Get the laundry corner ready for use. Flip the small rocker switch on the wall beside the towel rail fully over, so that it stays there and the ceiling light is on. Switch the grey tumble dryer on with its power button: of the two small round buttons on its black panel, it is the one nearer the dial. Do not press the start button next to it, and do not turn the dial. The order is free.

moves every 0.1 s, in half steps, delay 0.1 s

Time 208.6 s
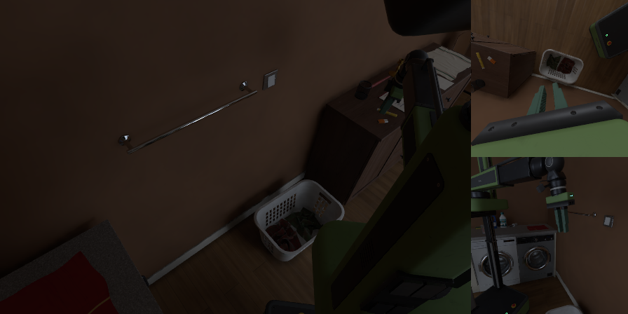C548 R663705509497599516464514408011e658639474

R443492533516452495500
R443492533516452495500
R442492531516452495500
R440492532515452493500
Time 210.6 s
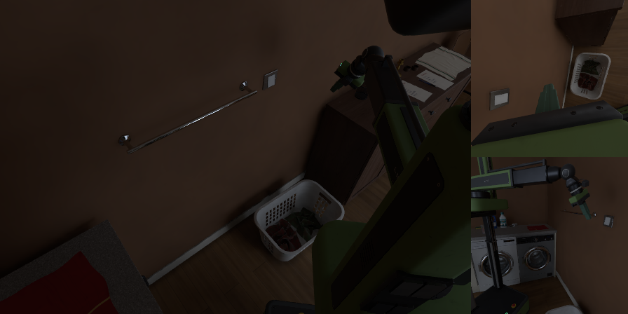C548 R612696533478586546581542460000e625639478

R432482523522456486500
R430482524523458488500
R429480522523458488500
R431480521525458487500
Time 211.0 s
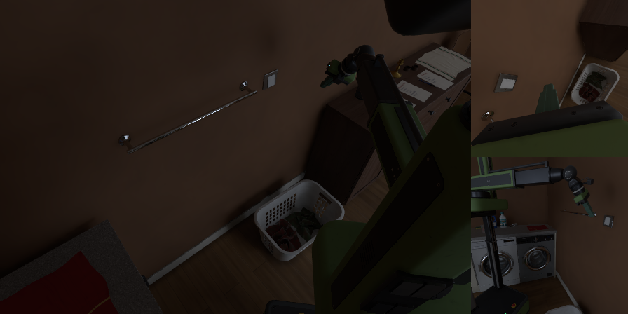C548 R601694537473582550591539486000e619639479

R430480520524458485500
R430480520524458485500
R430480520526460484500
R427478519527460486500
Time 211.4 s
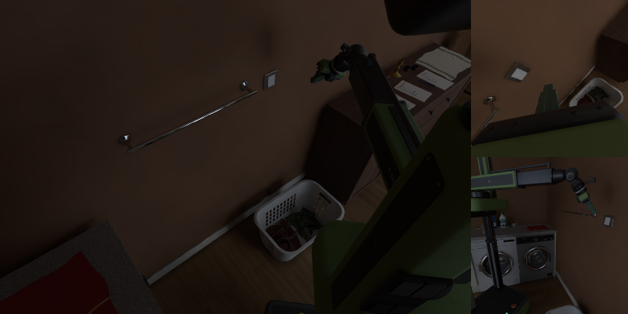C548 R590691540467578553594531513000e612639480

R426478517527460486500
R428478516527460486500
R428478516528460485500
R427476514528460485500
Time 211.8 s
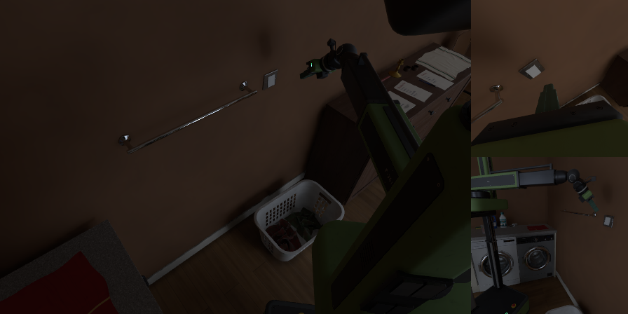C548 R578687543461573556590519538000e605639480

R433478513527464486500
R439480512523470488500
R453484508520476490500
R466488507515482493500
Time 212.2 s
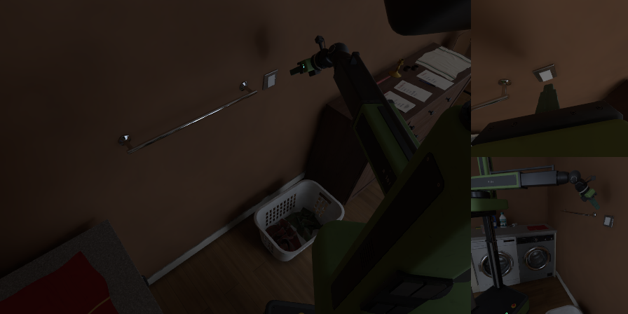C548 R567684545455568558582505557000e599639481

R479492504
hold
R494498501502498499500
hold
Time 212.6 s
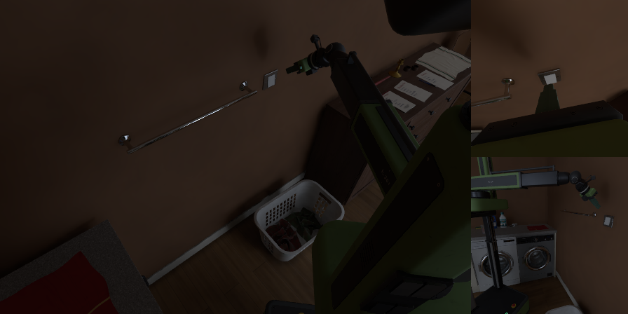C548 R563683546453566559578500562000e597639482

hold
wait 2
R502508499e502508499
R502520499e502522499
R500536500e502536499
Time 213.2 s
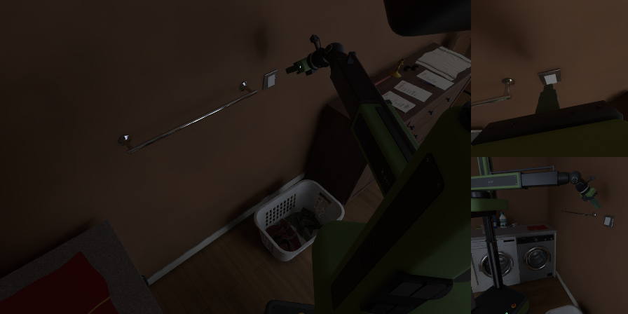C548 R563683546453566559578500563000e596639482

R500552500e499548503
R500568500e497556507
R500570500e497558507
R500570500e498560504
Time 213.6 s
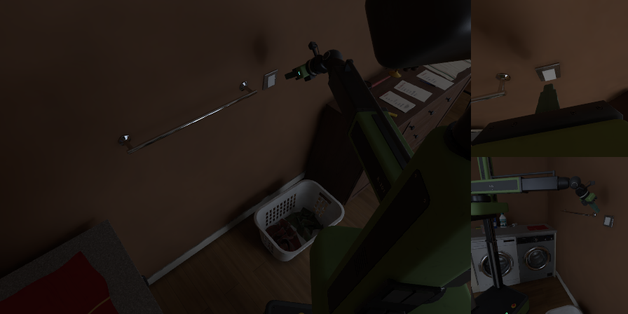C548 R563692546454567558578500563000e596646482

R500568500e499560503
R500564500e501560502
R500564500e501560502
R500564500e501560502
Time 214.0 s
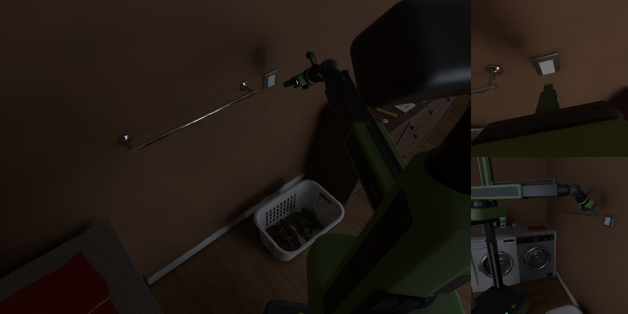C548 R563702546454567558578500563000e596656482

R501564502e501560502
R501564502e501560502
R500562500e501560502
R500554500e502560496
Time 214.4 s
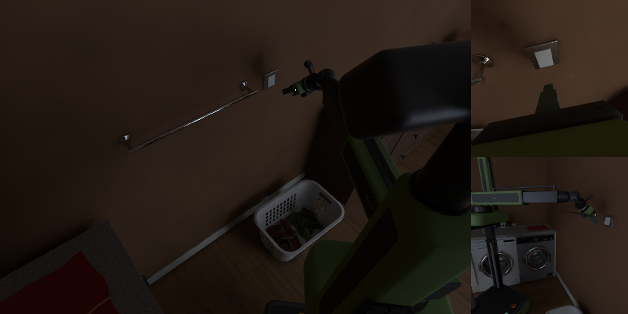C548 R563712546454567558578500563000e596666482

R500542500e504548495
hold
hold
hold
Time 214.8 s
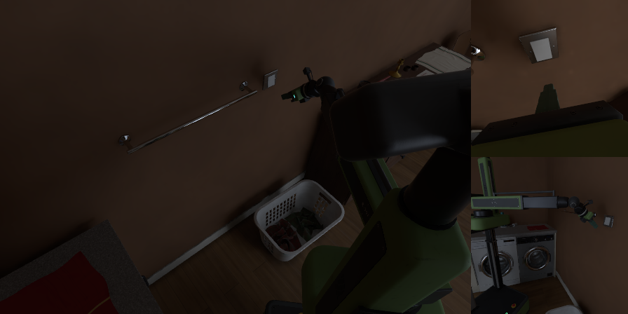C548 R563718546453566559578500563000e596674482

hold
R477494528502500503500
R456488558506500506500
R439484580506500506500
R438486583508500505500
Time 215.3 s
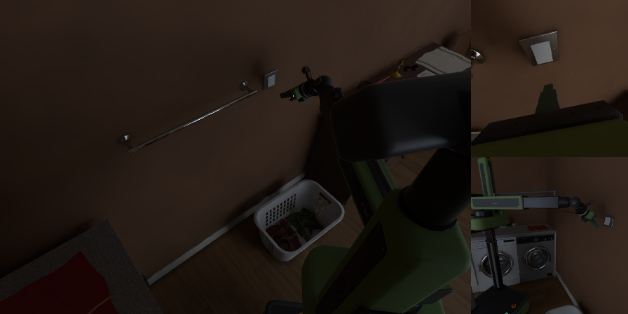C548 R560718549452565559578500563000e594674485

R451490565
R464494545
R477496531
R483498522
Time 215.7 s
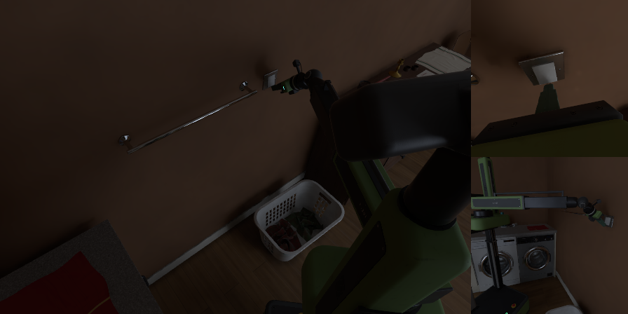C548 R552716561451562561578500563000e587674495

hold
R492500510
hold
hold
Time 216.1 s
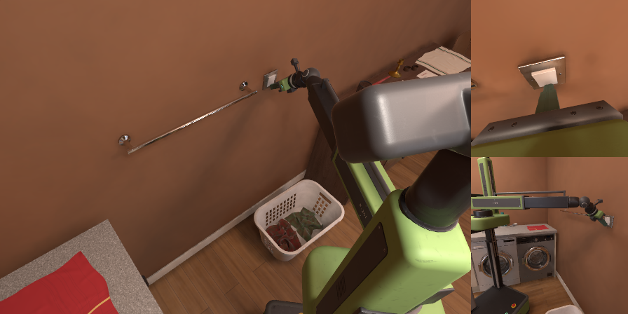C548 R550716563451563561578500563000e586674497

R505500492
R518500468
R532500429501496502500
R540496393501492502500
R525496369501486502500
